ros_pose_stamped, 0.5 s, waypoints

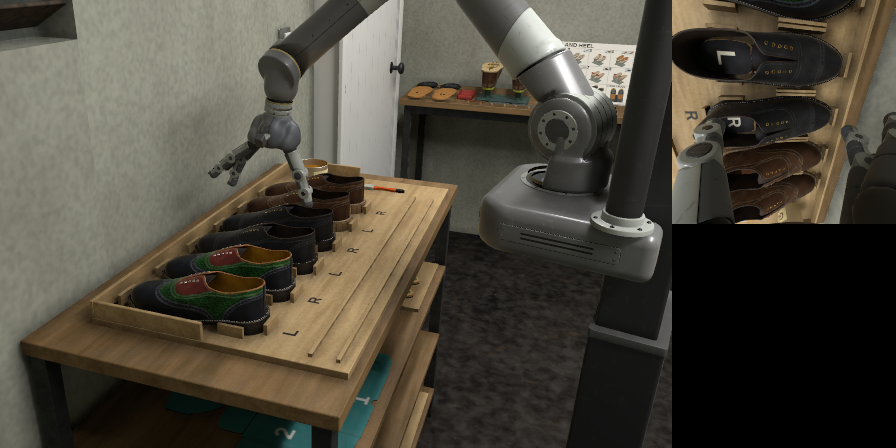R 680 40 154, 14 3 -99, 97 20 14, 152, tips 0 -93 176, 30 125 157, 0 91 178, -30 125 157. Base. Camera -135 1151 641, 46 -80 -39, -86 -50 2
pose: {position: {x: 0.6799, y: 0.0397, z: 0.1539}, orientation: {x: 0.631, y: 0.773, z: 0.055, w: 0.045}}
gripper: {position: 0.1523}
thumb: {thumb_x: 0.0000, thumb_y: -0.0932, thumb_z: 0.1757}
index: {index_x: 0.0303, index_y: 0.1246, index_z: 0.1568}
middle: {middle_x: 0.0000, middle_y: 0.0908, middle_z: 0.1780}
ring: {ring_x: -0.0303, ring_y: 0.1245, ring_z: 0.1570}
base: {forward: 0.0000, left: 0.0000, turn_left: 0.000}

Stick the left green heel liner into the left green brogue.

pose: {position: {x: 0.6680, y: 0.1007, z: 0.1543}, orientation: {x: 0.630, y: 0.773, z: 0.054, w: 0.045}}
thumb: {thumb_x: 0.0000, thumb_y: -0.0928, thumb_z: 0.1756}
index: {index_x: 0.0303, index_y: 0.1245, index_z: 0.1568}
middle: {middle_x: 0.0000, middle_y: 0.0907, middle_z: 0.1780}
ring: {ring_x: -0.0303, ring_y: 0.1246, ring_z: 0.1569}
base: {forward: -0.0001, left: 0.0000, turn_left: 0.000}
